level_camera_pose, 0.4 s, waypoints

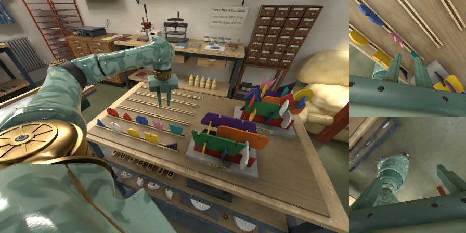R 413 229 -88, 0 100 0, 69 0 -72, 110. L -46 343 486, -1 100 0, 98 1 19, 26. Base. Head 46 41. Camera 522, 0 66 76, 100 0 0
R603557228500600500569500428110 L488586371499600500598501519026 B500500500 E500500

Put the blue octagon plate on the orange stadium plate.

L470589376499600500564501577026
